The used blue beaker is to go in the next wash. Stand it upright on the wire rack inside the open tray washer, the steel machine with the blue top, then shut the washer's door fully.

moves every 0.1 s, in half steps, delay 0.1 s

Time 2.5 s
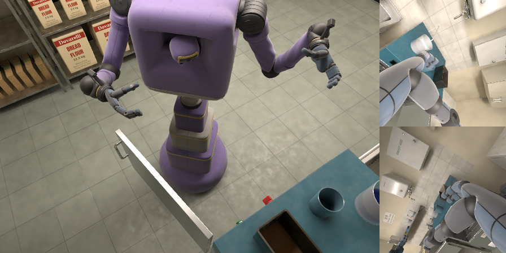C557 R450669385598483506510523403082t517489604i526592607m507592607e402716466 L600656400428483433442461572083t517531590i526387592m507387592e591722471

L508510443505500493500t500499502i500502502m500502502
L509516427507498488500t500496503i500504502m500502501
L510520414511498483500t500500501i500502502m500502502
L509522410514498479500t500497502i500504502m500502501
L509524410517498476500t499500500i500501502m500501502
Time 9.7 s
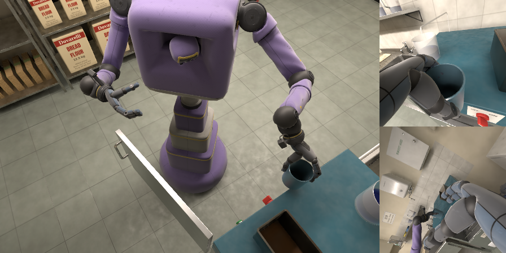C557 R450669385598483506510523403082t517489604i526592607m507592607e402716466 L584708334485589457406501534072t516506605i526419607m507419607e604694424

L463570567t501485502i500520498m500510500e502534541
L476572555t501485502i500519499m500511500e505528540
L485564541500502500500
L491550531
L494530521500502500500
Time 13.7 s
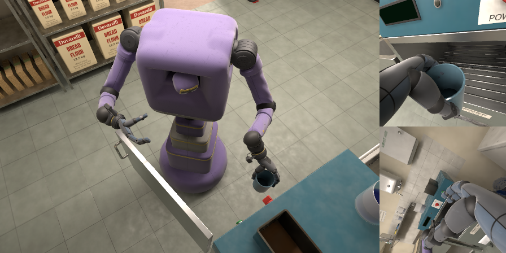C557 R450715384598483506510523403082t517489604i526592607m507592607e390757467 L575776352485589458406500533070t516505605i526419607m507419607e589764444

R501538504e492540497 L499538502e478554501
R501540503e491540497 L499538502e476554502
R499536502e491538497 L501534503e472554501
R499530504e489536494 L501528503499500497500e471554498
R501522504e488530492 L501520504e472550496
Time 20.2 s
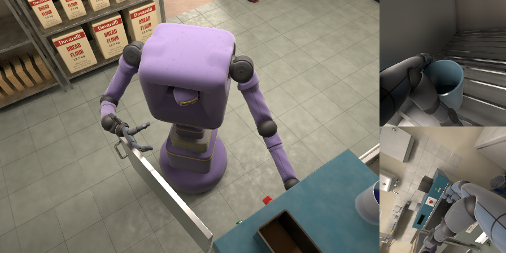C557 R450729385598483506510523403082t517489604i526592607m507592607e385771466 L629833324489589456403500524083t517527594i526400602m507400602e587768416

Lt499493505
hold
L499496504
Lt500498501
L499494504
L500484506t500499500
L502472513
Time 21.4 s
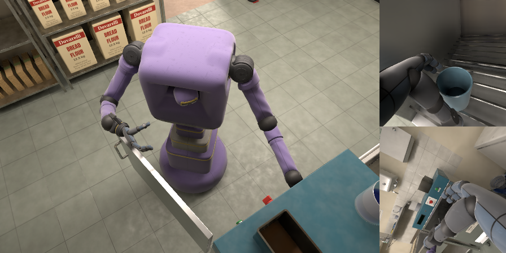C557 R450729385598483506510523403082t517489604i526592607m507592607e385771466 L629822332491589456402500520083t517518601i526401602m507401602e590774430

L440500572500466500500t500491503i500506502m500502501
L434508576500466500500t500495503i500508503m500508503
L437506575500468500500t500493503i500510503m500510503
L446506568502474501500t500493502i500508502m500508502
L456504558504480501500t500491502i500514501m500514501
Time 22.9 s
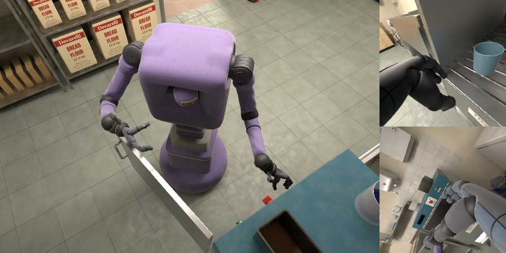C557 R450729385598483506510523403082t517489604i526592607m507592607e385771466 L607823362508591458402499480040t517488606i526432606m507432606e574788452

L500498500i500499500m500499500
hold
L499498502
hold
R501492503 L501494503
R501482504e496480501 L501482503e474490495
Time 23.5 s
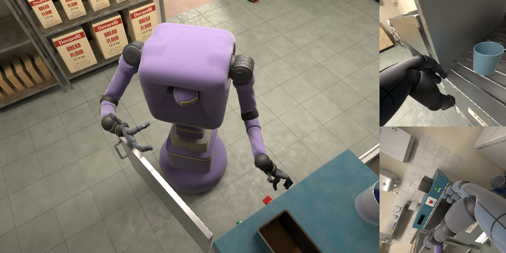C557 R450729385598483506510523403082t517489604i526592607m507592607e385771466 L607823361508591458402499480039t517487606i526432606m507432606e574788451

R501466504e494460504 L502464501e454476492
R499452504e495448502 L501450503e448464490
R501446504e494444498 L501444503499500497500e453460488
R501448503e496446499 L501446503e462458488
R499452502e498450499 L501452503e468458489
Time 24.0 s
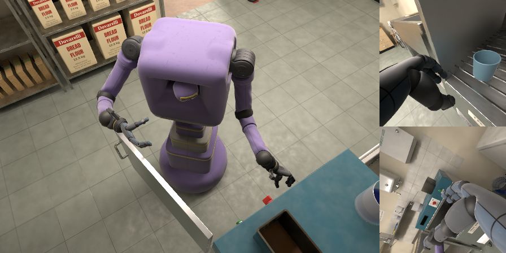C557 R450720385598483506510523403082t517489604i526592607m507592607e383761466 L607813362508590458402499481039t517487606i526432606m507432606e564782450

R499456502e500454500 L501456503e474458489
R501460503e502456501 L499460502500498500500e478458490
R501460503e502458501 L499460502e476456489
R499458502e502456501 L501458503e474456489
R499458502e500456500 L501458503e471454487
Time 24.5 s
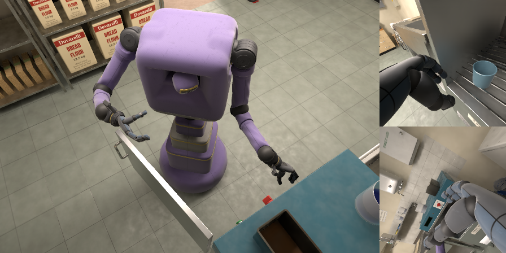C557 R450708385598483506510523403082t517489604i526592607m507592607e383748467 L607802361508590458402500480039t517487606i526432606m507432606e557770448

R501466503e501458503 L502464501e471454487
R502478501e502468505 L501478503e472460488
Le481478489
hold
hold
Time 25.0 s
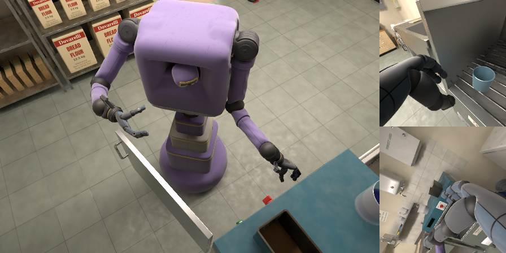C557 R450701385598483506510523403082t517489604i526592607m507592607e384739468 L607795362508590458402499480039t517487606i526432606m507432606e550760446

hold
L501496503500500500500
R495498509 L499496502500502500500t500495500i500505500m500505500
R488500517 L496492501501506498500
R478502530 L491488501501514498500t500495500i500505500m500505500e520506516
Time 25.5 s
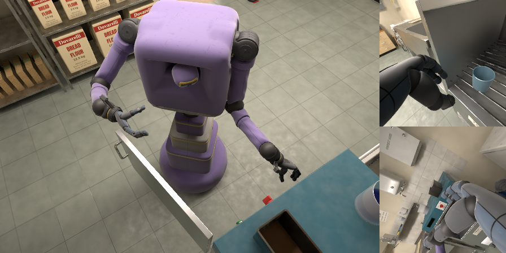C557 R449702386598483506510523403082t517489604i526592607m507592607e383740468 L607795361508590458402500481035t517485606i526435606m507435606e549760446

R465502545500502500500 L487484502500520500500t500495500i500505500m500505500e537510528
R453504560501502503500 L484480503500526500500t500496500i500505500m500505500e545508535
R442506573501502503500 L480476501503532499500t500496500i500505500m500505500e548506537
R436510579502502501500 L478474501503536499500t500495500i500505500m500505500e557504535
R435512581502504501500 L477476500501538498500t500495500i500505500m500505500e562500535
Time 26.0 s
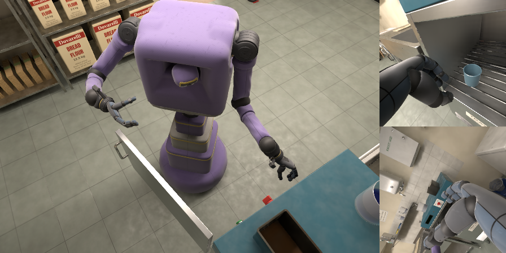C557 R437704400599485504507524403082t517489604i526592607m507592607e376739484 L602790361499591458400501505021t517479606i526443606m507443606e558762453

R437514581501504503500 L477476500501538498500t500495500i500505500m500505500e565494532
R436516583503504503500 L477474500502538501500t500495500i500505500m500505500e563490527
R434518583503506503500 L477474500502538501500t500495500i500505500m500505500e551490518
R434518583503506503500 L475474499501538498500t500495500i500505500m500505500e540492514
R435520581505506504500e537504592 L471474498501536498500t500494500i500505500m500505500e536490511
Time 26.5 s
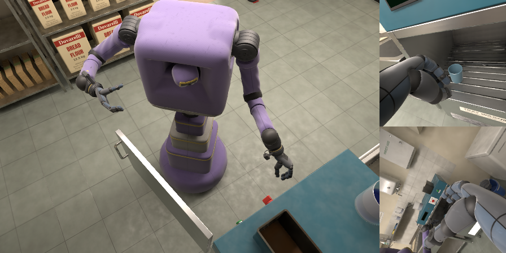C557 R420708422599488498502527404082t517489604i526592607m507592607e373735513 L596784361486591462408502539005t517471606i526450606m507450606e575761461

R437522581505508504500e546506585 L469474497503536499500t500495500i500505500m500505500
R437524581504508506500 L469476497503536499500i500501500m500501500
R437526581504508506500 L467476497500536500500t500493497i500504498m500502499
R437528581506510506500 L462474495500538500500t501485494i500510495m500505498
R438530584506510506500 L460474494503538499500t502478490i500515492m500508496
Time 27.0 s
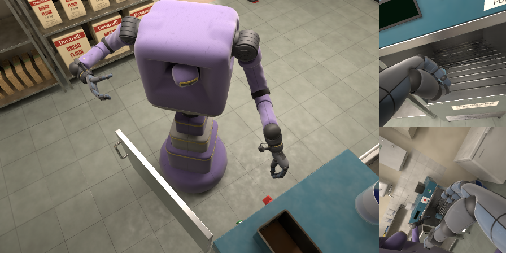C557 R403715443599493490493531405082t517489604i526592607m507592607e384735536 L586777360475592469426503568000t517464605i526455606m507455606e584758463

R439530582506510506500 L459474496503536499500t502484493i500511494m500506497
R439532582506512506500 L455472495501536498500t501492497i500505497m500502499
R439534582508512507500e538484543 L451474493500536500500t500501500i500500501m500499501
R439536582508514507500e536492530 L448474492500538500500i500501500
R441536581508514507500e537508515 L442472490501538498500i500501499
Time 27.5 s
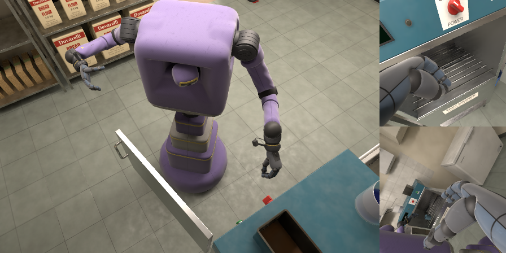C557 R387724465598501479480537409082t517489604i526592607m507592607e397732550 L574771358467593481454502589000t517464605i526456606m507456606e592754459

R444536580510514508500e529506513 L436474488503536499500i500501499
R446536574510512508500e517494517 L428474487503536499500
R454532564508510507500e509488516 L424474487501536498500
R462524552504510506500e507490511 L418472485501538498500
R474516537504508506500 L411472483502538501500
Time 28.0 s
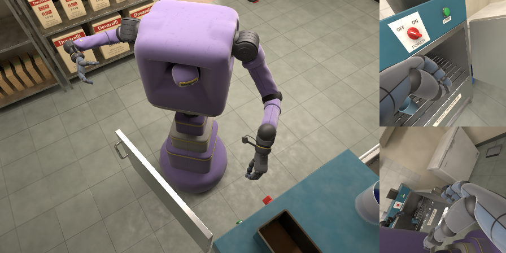C557 R372733483594509467467542415082t517489604i526592607m507592607e403732554 L554764355465593494487502599000t517464605i526456606m507456606e595750448

R486510522 L405474481502534501500
R494504511 L401476479500532500500t500497499i500502499
L399476479500530500500
L399478481501526498500m500501500
L399478481500524500500
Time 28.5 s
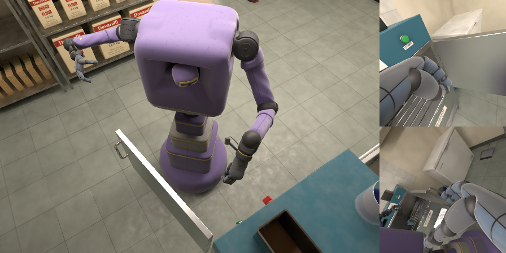C557 R369736487593511465464542417082t517489604i526592607m507592607e404731555 L527758349465594506518501598000t517464605i526456606m507456606e585747430

L401480479500520500500
L399482479500518500500
L399484479500518500500
L397484480500516500500
L399486479500512500500
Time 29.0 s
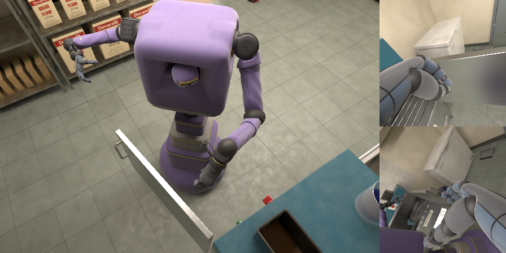C557 R369736487593511465464542417082t517489604i526592607m507592607e404731555 L500754344468594513537500593000t517464605i526456606m507456606e567743415

L399486479500510500500e427464461
L397488480498510499500e442450456
L399490479497508501500e443442458
L403492476499506502500e427444467
L406502477499506502500
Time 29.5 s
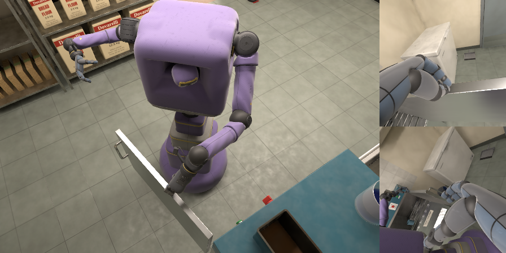C557 R369735487593511465464542417082t517489604i526592607m507592607e404730555 L471751338470594516545500589000t517464605i526456606m507456606e548731404

L416522480500506500500
L435542485500506500500e432454495
L461558490e455464496
L486558493e470476500
L498546495e478484501
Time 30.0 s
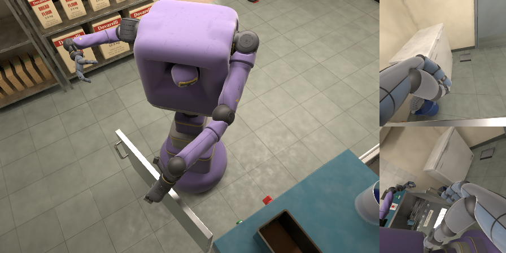C557 R369736487593511465464542417082t517489604i526592607m507592607e404731555 L453761333471594518549499587000t517464605i526456606m507456606e529719401

L499528497e482486502
L502512501
hold
hold
hold
hold
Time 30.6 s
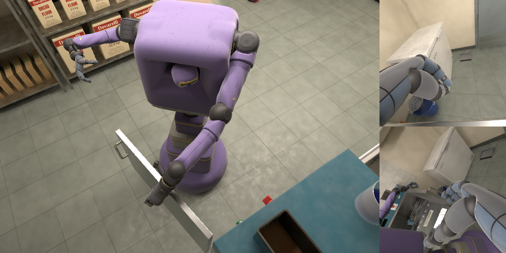C557 R369736487593511465464542417082t517489604i526592607m507592607e404731555 L453767333470594517549499587000t517464605i526456606m507456606e526716401

R504496501
R506494502 L506496502
hold
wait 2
L507496509500498500500
L513496517500496500500
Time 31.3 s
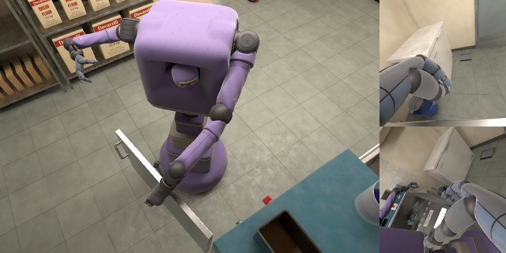C557 R369735487593511465464542417082t517489604i526592607m507592607e404730555 L453767333470594517549499587000t517464605i526456606m507456606e526717401

L521498525500494500500
L523498530499494502500
L526498533499492502500
L529500538500490500500t500498500
L531498539500488500500
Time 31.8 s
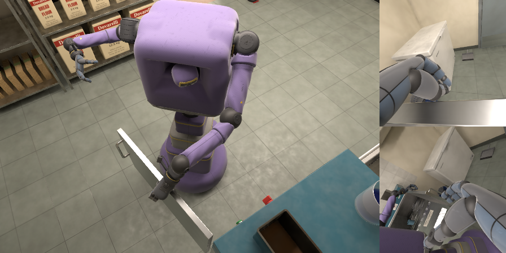C557 R369735487593511465464542417082t517489604i526592607m507592607e404730555 L457766338469594515544500590000t517464605i526456606m507456606e538726402

L530496536502486501500
L528496534501488503500
L525498530499490502500e535518510
L519498524500490500500
L515498518
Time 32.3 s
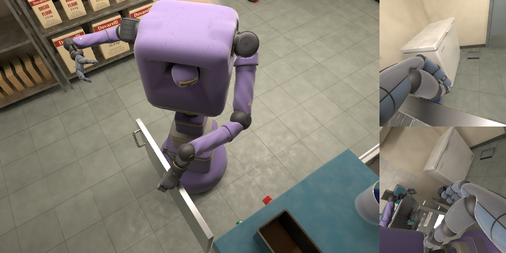C557 R369735487593511465464542417082t517489604i526592607m507592607e404730555 L465767347467594512533500594000t517464605i526456606m507456606e550734406

L509498510500496500500
hold
hold
hold
hold
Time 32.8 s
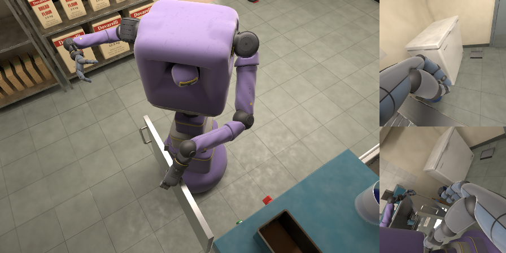C557 R369735487593511465464542417082t517489604i526592607m507592607e404730555 L466766349467594510530500596000t517464605i526456606m507456606e552735407

L504498501
R503494503e502506494 L504500501
R503486503e505508487 Le499492502
R504478501e504504484 Le496484505
R504472501e504494484 L501498503e495478507
R502468501e503488486 Le495474509
R501464503e500482487 Le492472510
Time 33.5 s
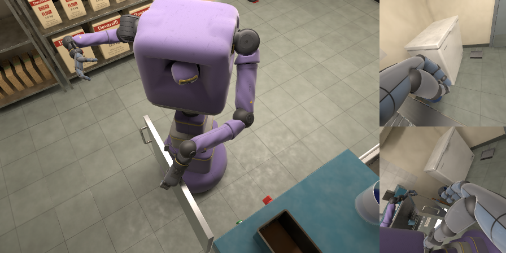C557 R370731487593511465464542417082t517489604i526592607m507592607e405731553 L467767349467594510530500595000t517464605i526456606m507456606e552732408

R501460503e500476487 Le492470512
R504458501e501474490 Le490466511
R504458501e501474490 Le490466509
R504460501e500474489 Le490468509
R502464501e499476491 Le489472507
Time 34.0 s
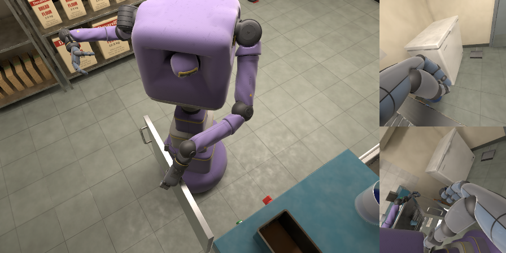C557 R369721488593511465464542417082t517489604i526592607m507592607e405725550 L467767349467594510530500596000t517464605i526456606m507456606e550724411

R502470501e499482491 L502496501e492476505
R504476501e501488492 Le492480504
R504482501e500492494
Re500498494
hold
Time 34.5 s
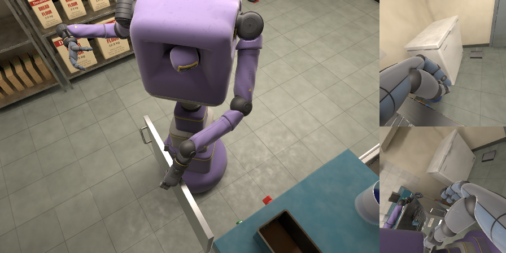C557 R369714487593511465464542417082t517489604i526592607m507592607e405720547 L466767349467594510530500596000t517464605i526456606m507456606e548718412

hold
L511494510500498500500
L522494521502492501500
L539494533501486503500
L553496542499482502500
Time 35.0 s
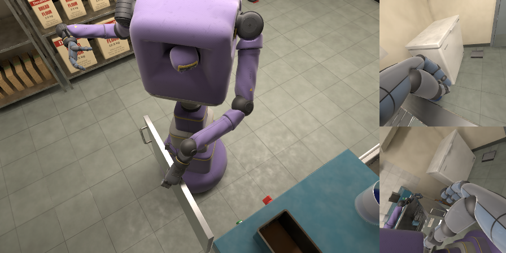C557 R369714487593511465464542417082t517489604i526592607m507592607e405720547 L468766351467594510527499596000t517464605i526456606m507456606e551719414

L569500550499476502500
L577498551499472502500
L573498545501474503500
L559498536501478503500
L551498529499482502500
